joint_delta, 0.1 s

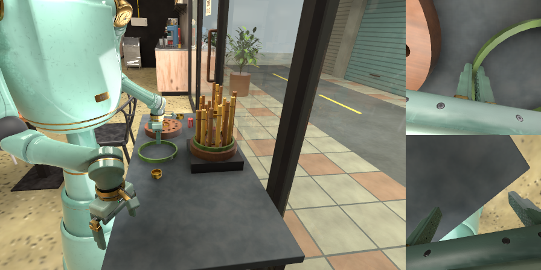R joints 3 3 -8 87 37 -107 42, 350 -216 57, 0 0 -100, 0 -100 0, 110. L joints -35 14 4 106 39 -83 55, 133 328 22, -1 0 -100, 51 -86 0, 7. Torso joints 495. Base. Camera 721 -544 567, -33 84 -44, 93 38 3

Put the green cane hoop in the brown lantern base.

L481506516543524466511493 B500500500
